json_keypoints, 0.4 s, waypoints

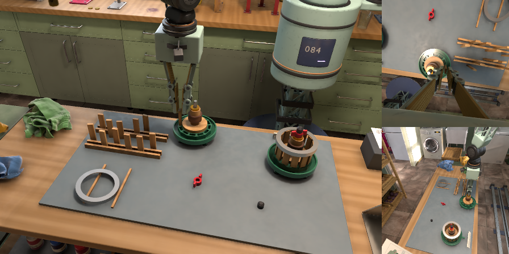R 569 -455 125, 0 0 -100, 1 -100 0, 14. Camera 1368 -293 687, -77 -12 -62, -17 99 1
{"arm": {"points": [568.8, -455.0, 244.7, 569.2, -438.5, 124.6, 569.4, -472.4, 124.7]}}

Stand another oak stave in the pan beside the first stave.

{"arm": {"points": [572.0, -456.4, 283.6, 564.2, -436.8, 163.6, 580.2, -476.7, 163.7]}}
